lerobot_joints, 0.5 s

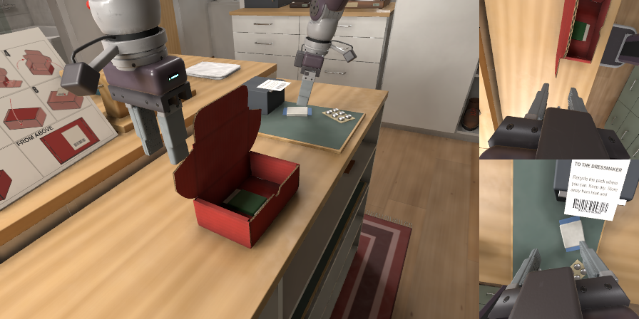R joints 26 51 16 76 16 31 -56, 511 -379 80, 19 7 -98, 31 -95 -1, 78. L joints -3 42 0 90 4 49 -93, 503 157 199, 1 -5 -100, -100 4 -1, 40. Torso joints 728. Base. Camera 206 411 407, 48 -70 -53, -85 -52 -7
{"right_j1.pos": 25.6, "right_j2.pos": 50.7, "right_j3.pos": 16.3, "right_j4.pos": 75.8, "right_j5.pos": 15.6, "right_j6.pos": 30.8, "right_j7.pos": -56.4, "right_grip.pos": 83, "left_j1.pos": -2.5, "left_j2.pos": 41.9, "left_j3.pos": -0.1, "left_j4.pos": 89.9, "left_j5.pos": 3.8, "left_j6.pos": 48.8, "left_j7.pos": -92.5, "left_grip.pos": 43, "t1.pos": 728.0, "forward.pos": 0.0, "left.pos": 0.0, "turn_left.pos": 0.0}

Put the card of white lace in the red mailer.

{"right_j1.pos": 28.8, "right_j2.pos": 56.8, "right_j3.pos": 13.2, "right_j4.pos": 67.5, "right_j5.pos": 14.2, "right_j6.pos": 35.7, "right_j7.pos": -59.4, "right_grip.pos": 83, "left_j1.pos": -2.6, "left_j2.pos": 42.0, "left_j3.pos": -0.1, "left_j4.pos": 89.8, "left_j5.pos": 3.8, "left_j6.pos": 48.9, "left_j7.pos": -92.4, "left_grip.pos": 43, "t1.pos": 728.0, "forward.pos": 0.0, "left.pos": -0.1, "turn_left.pos": 0.0}
